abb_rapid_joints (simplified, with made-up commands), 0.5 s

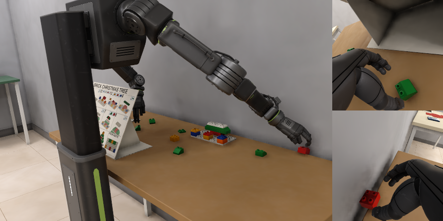R joints 33 44 -61 65 5 -59 147, 561 -444 59, 52 1 -86, 1 -100 -1, 49, tips 12 8 105, 20 71 105, 6 70 106, -8 34 55, -18 33 50. L joints 66 60 -119 84 128 -53 -127, 329 320 61, 0 0 -100, 56 83 0, 56, tips 12 -5 104, 20 -74 105, 6 -74 106, -9 -34 56, -18 -33 50. Torso joints 849. Base. Camera -491 -1044 506, 58 78 -25, 79 -61 -8
T_ROB_R: MoveAbsJ [32.9,43.8,-60.6,65.1,5.4,-59.3,146.7], v10, fine, tool0;
T_ROB_R: g_MoveTo 49.5;
T_ROB_R: Set_thumb [12.5,8.4,104.6];
T_ROB_R: Set_index [20.0,70.8,105.2];
T_ROB_R: Set_middle [5.5,70.2,105.5];
T_ROB_R: Set_ring [-8.5,33.8,55.3];
T_ROB_R: Set_little [-18.1,32.9,49.7];
T_ROB_L: MoveAbsJ [66.4,60.5,-119.4,84.3,127.7,-52.9,-126.9], v10, fine, tool0;
T_ROB_L: g_MoveTo 55.9;
T_ROB_L: Set_thumb [12.3,-5.1,104.5];
T_ROB_L: Set_index [19.9,-73.6,105.2];
T_ROB_L: Set_middle [5.7,-73.7,105.6];
T_ROB_L: Set_ring [-8.6,-33.7,55.8];
T_ROB_L: Set_little [-17.8,-33.3,49.6];
Set_torso [848.8];
Set_base [0.0,0.0,0.0];

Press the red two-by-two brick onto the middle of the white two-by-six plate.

T_ROB_R: MoveAbsJ [33.8,40.7,-60.7,58.9,4.0,-56.0,146.8], v50, fine, tool0;
T_ROB_R: g_MoveTo 49.7;
T_ROB_R: Set_thumb [12.6,8.2,104.6];
T_ROB_R: Set_index [19.9,71.3,105.2];
T_ROB_R: Set_middle [5.5,70.3,105.5];
T_ROB_R: Set_ring [-8.7,34.0,55.7];
T_ROB_R: Set_little [-18.0,32.9,49.6];
T_ROB_L: g_MoveTo 55.8;
T_ROB_L: Set_thumb [12.2,-5.4,104.5];
T_ROB_L: Set_index [19.9,-73.7,105.2];
T_ROB_L: Set_middle [5.7,-73.1,105.6];
T_ROB_L: Set_ring [-8.7,-33.7,55.9];
T_ROB_L: Set_little [-17.6,-33.4,49.6];
